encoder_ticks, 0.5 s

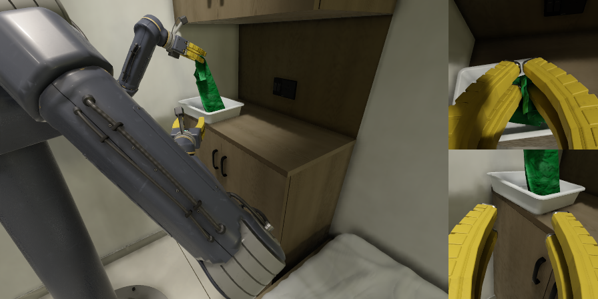R joints 11 49 -55 131 -44 -34 -84, 479 -113 968, 82 57 3, 57 -82 0, 56. L joints 48 5 -32 114 46 -110 -119, 705 10 1167, 86 -28 -43, -31 -95 0, 2. Camera -66 -660 1260, 71 52 -47, 58 -81 -2
2177,2601,1419,3536,1545,1659,1093,56,2599,2107,1680,3347,2567,797,689,2

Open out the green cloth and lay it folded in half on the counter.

2177,2601,1418,3536,1546,1658,1093,55,2618,2068,1681,3475,2566,719,730,0
